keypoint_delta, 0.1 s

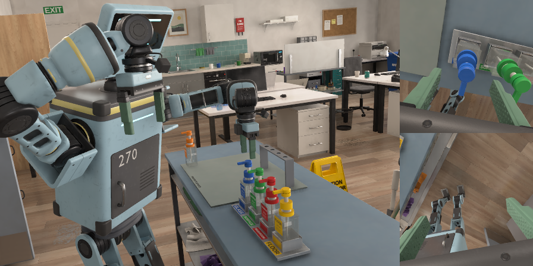R -143 180 826, 0 100 0, -49 0 -87, 110. L 144 426 1283, 0 100 1, 27 1 -96, 70. Base. Camera 1515, -2 25 97, 100 9 0

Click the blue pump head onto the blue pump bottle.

R500500500 L500463524499501501499500501
